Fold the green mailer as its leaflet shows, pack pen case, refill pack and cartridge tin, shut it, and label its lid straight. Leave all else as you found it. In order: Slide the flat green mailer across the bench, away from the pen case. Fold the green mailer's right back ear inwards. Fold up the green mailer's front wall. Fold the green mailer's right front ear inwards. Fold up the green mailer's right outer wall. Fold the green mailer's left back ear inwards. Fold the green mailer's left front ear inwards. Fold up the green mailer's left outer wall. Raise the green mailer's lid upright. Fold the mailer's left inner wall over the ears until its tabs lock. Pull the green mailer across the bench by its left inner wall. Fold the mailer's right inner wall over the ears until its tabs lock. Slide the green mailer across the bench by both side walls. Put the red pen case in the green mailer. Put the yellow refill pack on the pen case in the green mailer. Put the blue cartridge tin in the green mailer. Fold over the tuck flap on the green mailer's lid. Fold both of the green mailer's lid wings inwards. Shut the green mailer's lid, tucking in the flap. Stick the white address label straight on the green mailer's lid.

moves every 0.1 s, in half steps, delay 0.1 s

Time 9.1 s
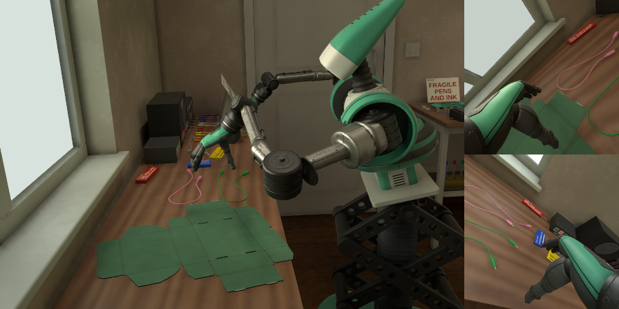C517 R508613698500600501401500514096t515488623i521606624m504606625r487607622l472604602e613565721 L480613593499600499599501486096t515512623i521394624m504394625r487393622l472396602e525593511

hold
E491497
E469491
E437481
E405472
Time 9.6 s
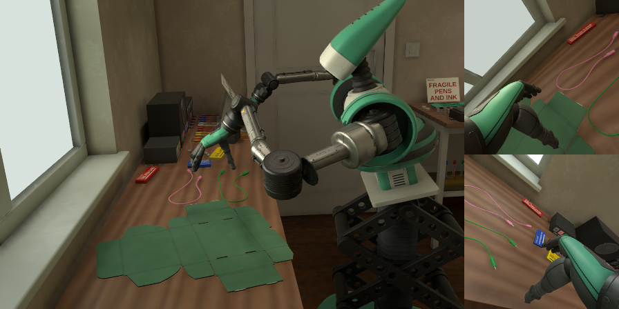C517 R508613698500600501401500514096t515488623i521606624m504606625r487607622l472604602e613565721 L480613593499600499599501486096t515512623i521394624m504394625r487393622l472396602e525593511

E378463
E361458
E356457
E364460
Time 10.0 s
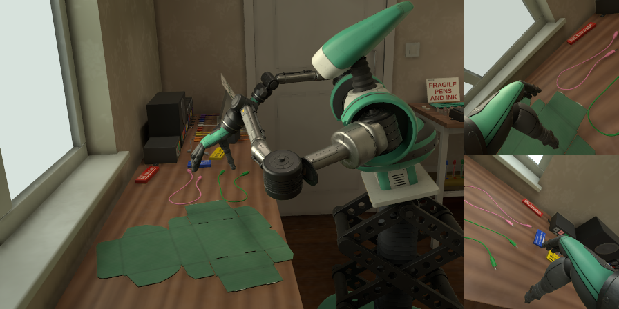C517 R508613698500600501401500514096t515488623i521606624m504606625r487607622l472604602e613565721 L480613593499600499599501486096t515512623i521394624m504394625r487393622l472396602e525593511

E384466
E414475
E450485
hold
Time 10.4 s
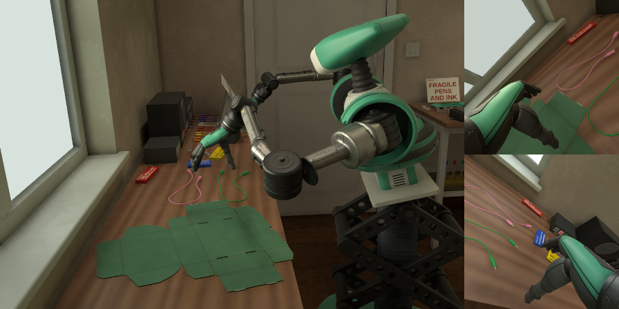C517 R508613698500600501401500514096t515488623i521606624m504606625r487607622l472604602e613565721 L480613593499600499599501486096t515512623i521394624m504394625r487393622l472396602e525593511

hold
hold
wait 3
R500498500 L500498500
R502488501e501502503 L502488501e505502506
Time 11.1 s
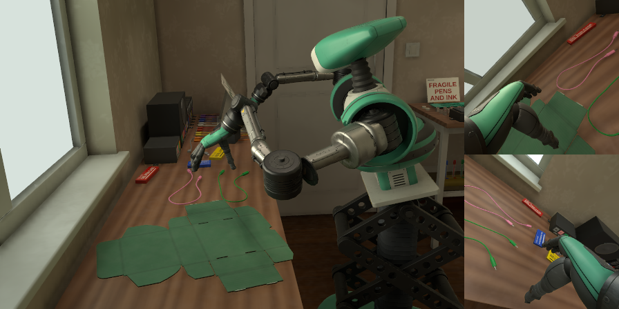C517 R508613698500600501401500514096t515488623i521606624m504606625r487607622l472604602e613565721 L480613593499600499599501486096t515512623i521394624m504394625r487393622l472396602e525593511

R503472499e501508504 L502472501e511498512
R502456501501500503500e498524506 L503458499501500503500e517484514
R504450501e491550501 L504450499e519476514
R504444501e487546496 L502442501e515470517
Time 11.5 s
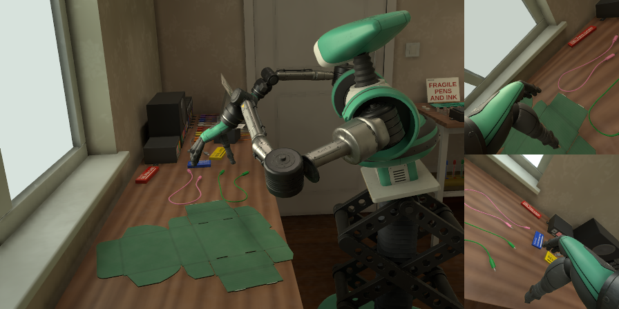C517 R507607698499600501401499514096t515488623i521606624m504606625r487607622l472604602e612568722 L480607593499600500599501486096t515512623i521394624m504394625r487393622l472396602e527592513

R501450498e485516493 L499450502e514468515
R500462500500500500500e492496493 L498462499e516470509
R500462500e496486492 L501464498e516468509
R500462500e496480492 L501462498e516466509
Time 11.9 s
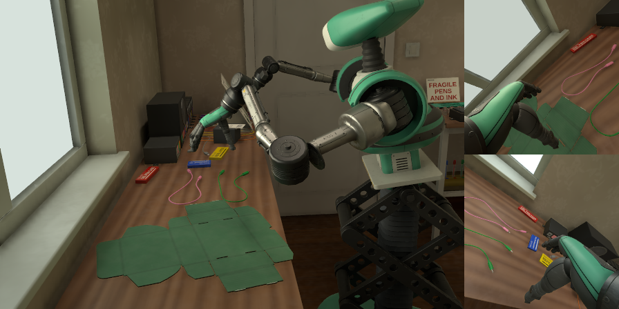C517 R508596698499600501401499514096t515488623i521606624m504606625r487607622l472604602e610572720 L480596593499600500599501486096t515512623i521394624m504394625r487393622l472396602e531585516

R500458500e494476492 L500458500e515466511
R500458500e494474492 L500458500e515466511
R500460500e496470493 L500462500e515466511
R500462500e496470493 L500462500e515468513
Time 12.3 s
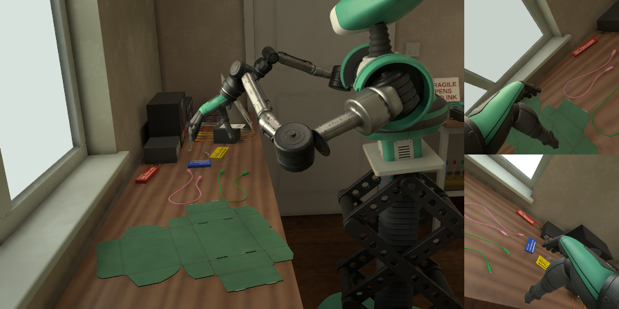C517 R508587698499600501401499514096t515488623i521606624m504606625r487607622l472604602e609567719 L480587593499600500599501486096t515512623i521394624m504394625r487393622l472396602e534578518

R500462500501500498500e494470492 L500462500e514472515
R498470499e496472493 L500470500e515476513
R498482499e500476494 L498484501e517484513
R498496499498500499500e501492496 L498494499500500500500e511500512
